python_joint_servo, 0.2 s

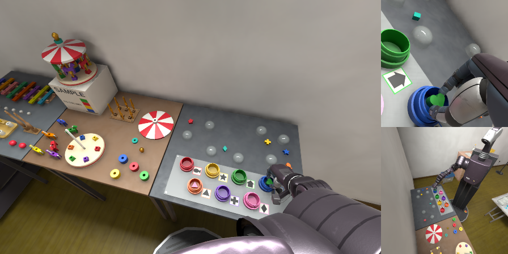R joints -48 22 30 124 32 -48 6, 225 -366 48, 0 0 -100, 97 -26 0, 9, tips 13 24 104, 13 53 105, 6 38 52, -9 35 47, -18 36 43. Torso joints 718. Base. Head -20 54. Camera 117 -28 679, 55 -20 -81, -34 -94 0
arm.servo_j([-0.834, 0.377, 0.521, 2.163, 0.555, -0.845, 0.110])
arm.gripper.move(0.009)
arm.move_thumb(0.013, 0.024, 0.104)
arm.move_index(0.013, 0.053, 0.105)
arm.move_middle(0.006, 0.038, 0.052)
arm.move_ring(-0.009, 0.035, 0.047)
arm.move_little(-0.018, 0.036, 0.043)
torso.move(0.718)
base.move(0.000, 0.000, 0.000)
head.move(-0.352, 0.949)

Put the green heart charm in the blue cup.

arm.servo_j([-0.833, 0.376, 0.519, 2.163, 0.553, -0.846, 0.110])
arm.gripper.move(0.000)
arm.move_thumb(0.013, 0.026, 0.104)
arm.move_index(0.013, 0.051, 0.105)
head.move(-0.350, 0.947)
